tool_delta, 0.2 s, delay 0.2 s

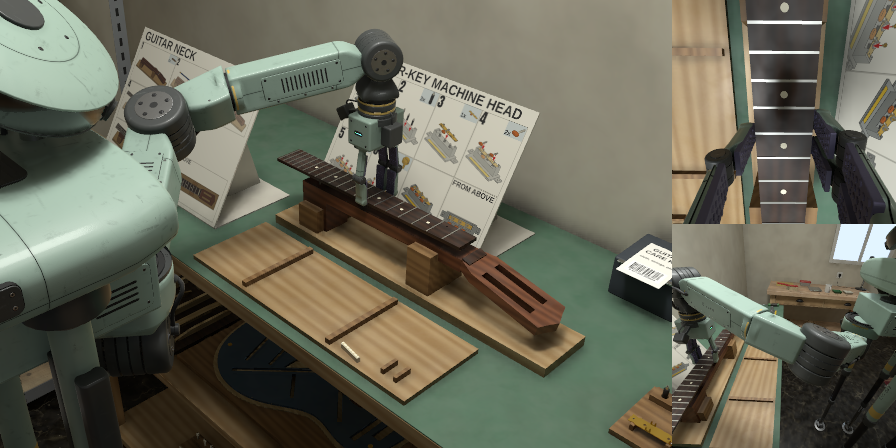R 70 721 1298, 0 100 0, 72 0 69, 51. Base. Camera 1718, 0 52 85, 100 0 0

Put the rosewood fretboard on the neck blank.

R499500506500500500491 B500500500
